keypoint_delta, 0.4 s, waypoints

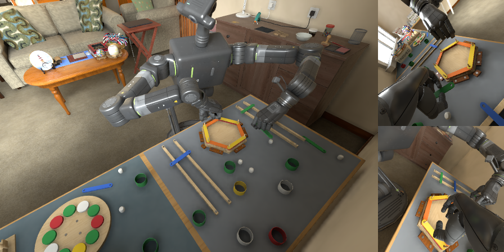R 79 554 602, -1 100 2, 91 0 41, 12, tips 17 27 106, 17 67 108, 7 43 74, -10 40 66, -21 39 59. L 296 564 547, 0 100 0, 94 0 35, 4, tips 18 -33 107, 19 -59 108, 6 -44 64, -10 -41 58, -22 -41 53. Base. Camera 637, -2 70 71, 100 3 0

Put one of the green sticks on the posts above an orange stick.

R455489481495500504510500486t500499500i500500500m500500500r500500500l500500500 L424492551498499492504499506t500497499i500503498m500500500r500500500l500500500 B500500500
